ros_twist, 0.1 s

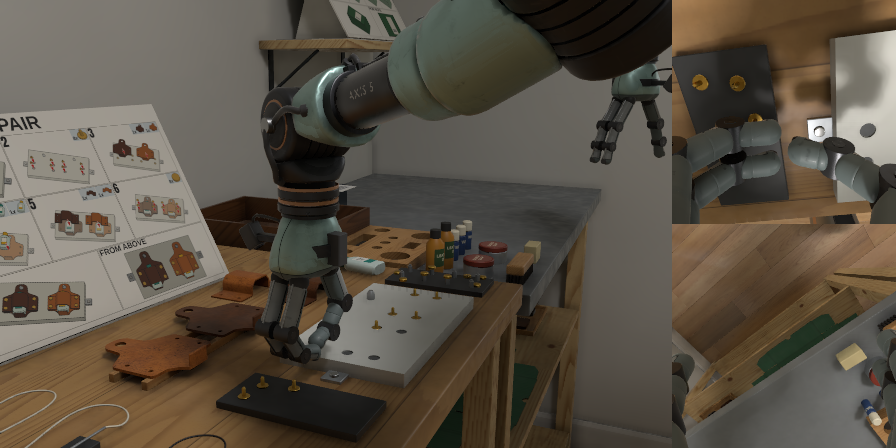R 545 -236 180, 0 0 -100, 0 100 0, 126, tips 0 -75 146, 12 74 147, -12 74 147. L 348 482 38, 0 0 -100, 42 -91 0, 4, tips 0 11 129, 12 -10 130, -12 -9 130. Base. Camera -247 785 326, 85 -48 -22, -49 -87 0

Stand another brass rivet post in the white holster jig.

right_twist: {linear: {x: 0.000, y: 0.000, z: 0.000}, angular: {x: 0.00, y: 0.00, z: 0.00}}
right_gripper: {position: 0.126}
right_thumb: {thumb_x: 0.000, thumb_y: 0.000, thumb_z: 0.000}
right_index: {index_x: 0.000, index_y: 0.000, index_z: 0.000}
right_middle: {middle_x: 0.000, middle_y: 0.000, middle_z: 0.000}
left_twist: {linear: {x: -0.030, y: 0.054, z: -0.035}, angular: {x: -0.01, y: 0.01, z: 0.36}}
left_gripper: {position: 0.003}
left_thumb: {thumb_x: 0.000, thumb_y: 0.000, thumb_z: 0.000}
left_index: {index_x: 0.000, index_y: 0.000, index_z: 0.000}
left_middle: {middle_x: 0.000, middle_y: 0.000, middle_z: 0.000}
cmd_vel: {linear: {x: 0.000, y: 0.000}, angular: {z: 0.00}}
